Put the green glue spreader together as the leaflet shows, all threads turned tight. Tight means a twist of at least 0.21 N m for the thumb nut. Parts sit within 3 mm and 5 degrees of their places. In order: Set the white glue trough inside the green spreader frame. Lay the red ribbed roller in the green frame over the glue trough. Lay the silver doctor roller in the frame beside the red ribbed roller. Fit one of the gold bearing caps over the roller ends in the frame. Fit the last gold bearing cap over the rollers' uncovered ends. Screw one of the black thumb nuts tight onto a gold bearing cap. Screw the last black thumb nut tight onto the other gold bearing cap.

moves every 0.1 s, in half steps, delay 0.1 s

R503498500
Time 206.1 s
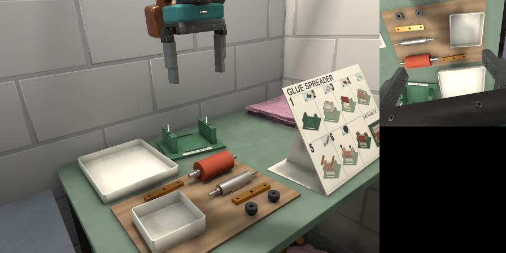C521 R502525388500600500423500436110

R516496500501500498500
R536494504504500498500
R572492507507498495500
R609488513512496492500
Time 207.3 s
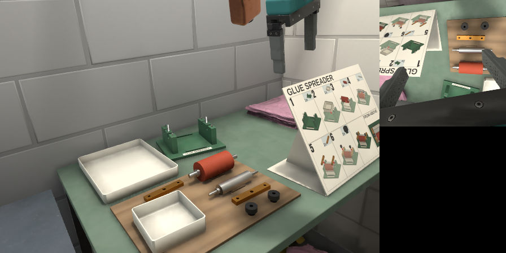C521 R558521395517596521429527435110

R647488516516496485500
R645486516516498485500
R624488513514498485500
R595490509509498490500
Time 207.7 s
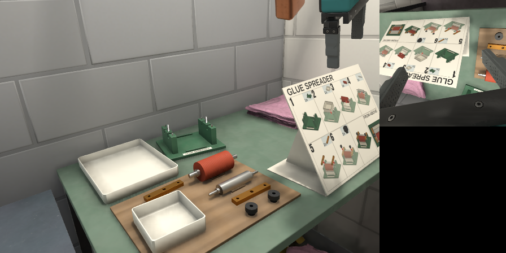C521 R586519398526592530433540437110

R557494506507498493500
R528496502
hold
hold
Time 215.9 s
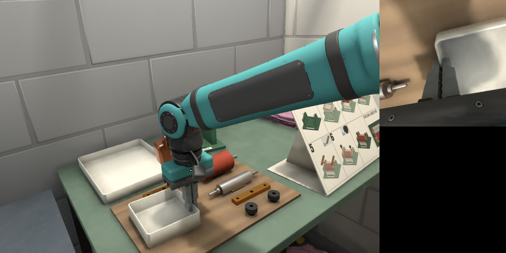C521 R492602389500600500414500450002

R503430534500518500500
R504416569500538500500
R506422610500562500500
R506438637500576500500
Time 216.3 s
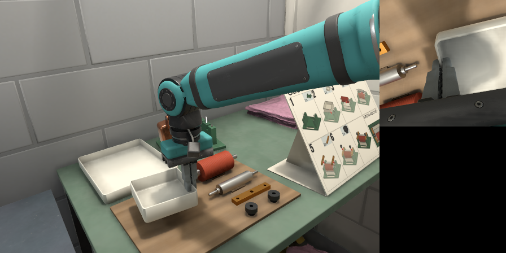C521 R493589403500600499403500474003

R508452651500584500500
R508456655500586500500
R508456655502586498500
R507456656502586498500
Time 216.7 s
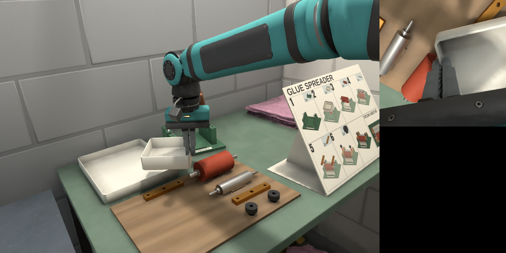C521 R494582427499600499402500521003

R509456656502586500500
R508456657502588499500
R509456655502588499500
R506464653502586499500
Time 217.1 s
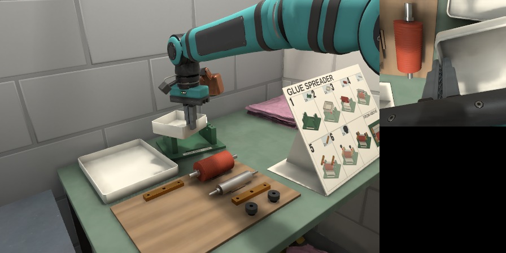C521 R495574456500600499428500569003

R506494636500576500500
R506528612500562500500
R504546570502540501500
R502544532
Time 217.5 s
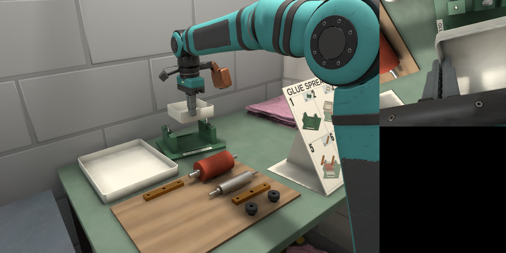C521 R496577477500600499462501592003

R500526506
hold
hold
hold
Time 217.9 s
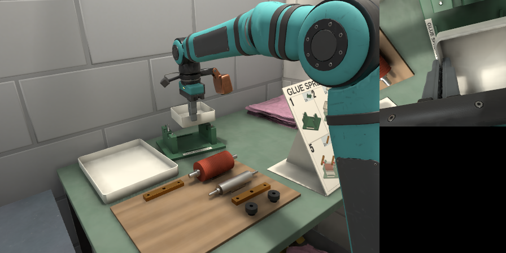C521 R496580478500600501464499593003

R499482497497500501500
R495466496498500499500
R483476489502500490500
R470504484505500482500
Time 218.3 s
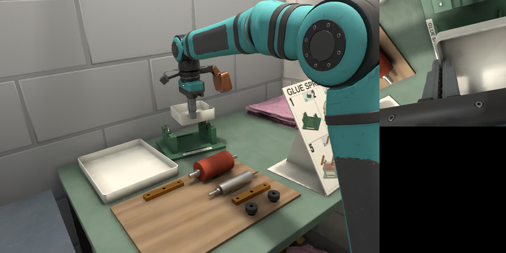C521 R495577478501600500464500593003

R472532485505500482500
R484542492
R498536495
R501528496
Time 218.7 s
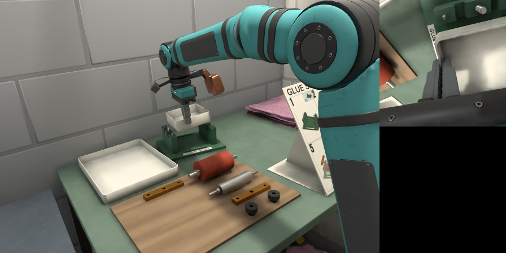C521 R492584476509600502464502593003

R501534496
R501548498
R500560500
R501564498
